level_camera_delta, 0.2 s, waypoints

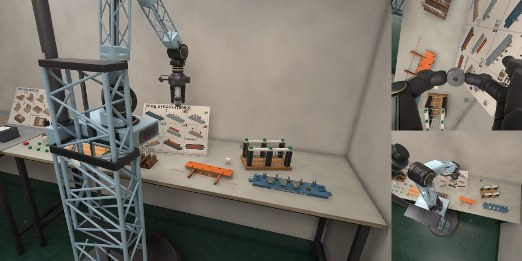R -92 338 1269, -1 100 1, -7 -1 100, 28, tips 0 -29 157, 30 94 176, 0 23 159, -30 95 176. Base. Camera 653, 1 36 93, 100 -2 0

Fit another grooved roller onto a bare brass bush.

R549499473499498498486t500505498i500500500m500492497 B500500500
